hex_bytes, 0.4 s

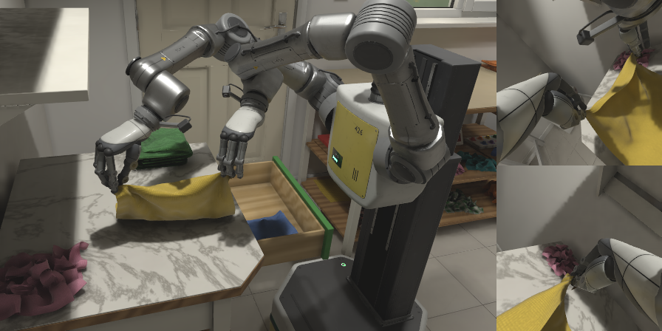R -266 509 805, -19 97 -15, -73 -24 -63, 0, tips 17 43 135, 25 55 136, 7 52 135, -11 52 132. L -18 483 843, -9 97 -23, 32 24 92, 0, tips 18 -47 132, 26 -61 135, 6 -57 133, -11 -56 131. Base. Camera 1457, 2 49 87, 100 -5 0

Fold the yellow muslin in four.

94D892931883802802FFF80080080080080080080080080080080080073B6EA9587877FD806FFF800800800800800800800800800800800800800800800
